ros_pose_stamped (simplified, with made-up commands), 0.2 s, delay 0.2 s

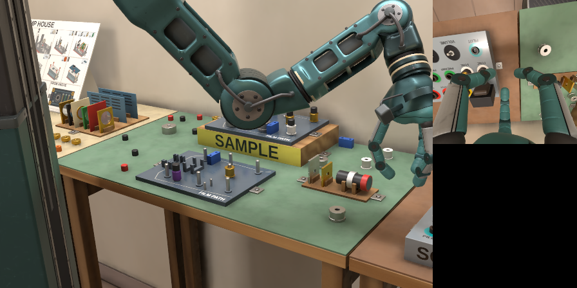R 541 -123 110, -1 -1 -100, -16 99 -1, 40, tips 0 -28 153, 24 14 153, -25 14 152. Base. Camera 163 -913 480, 8 94 -35, 99 -10 -6
pose: {position: {x: 0.5406, y: -0.1231, z: 0.1100}, orientation: {x: 0.080, y: -0.997, z: 0.005, w: 0.004}}
gripper: {position: 0.0400}
thumb: {thumb_x: 0.0000, thumb_y: -0.0282, thumb_z: 0.1528}
index: {index_x: 0.0244, index_y: 0.0141, index_z: 0.1527}
middle: {middle_x: -0.0246, middle_y: 0.0142, middle_z: 0.1524}
base: {forward: 0.0000, left: 0.0000, turn_left: 0.000}

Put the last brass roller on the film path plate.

pose: {position: {x: 0.5382, y: -0.1216, z: 0.1115}, orientation: {x: 0.080, y: -0.997, z: 0.005, w: 0.001}}
gripper: {position: 0.0398}
thumb: {thumb_x: 0.0000, thumb_y: -0.0281, thumb_z: 0.1528}
index: {index_x: 0.0241, index_y: 0.0145, index_z: 0.1527}
middle: {middle_x: -0.0244, middle_y: 0.0144, middle_z: 0.1525}
base: {forward: -0.0013, left: 0.0000, turn_left: 0.094}
